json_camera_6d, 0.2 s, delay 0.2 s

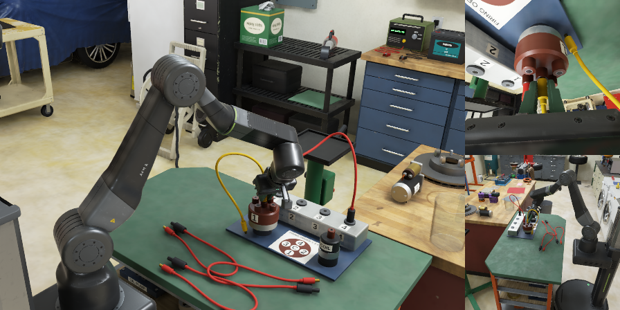R 98 123 1518, -22 47 86, -94 14 -31, 14. Base. Camera 904, 2 -90 -43
{"arm": {"position": [0.098, 0.123, 1.518], "rotation": [0.263, 0.872, -0.412, -0.940, 0.136, -0.313], "gripper": 0.014}, "base": [0.000, 0.000, 0.000]}

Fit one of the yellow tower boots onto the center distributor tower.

{"arm": {"position": [0.097, 0.130, 1.523], "rotation": [0.263, 0.869, -0.419, -0.940, 0.133, -0.313], "gripper": 0.000}, "base": [0.000, 0.000, 0.000]}
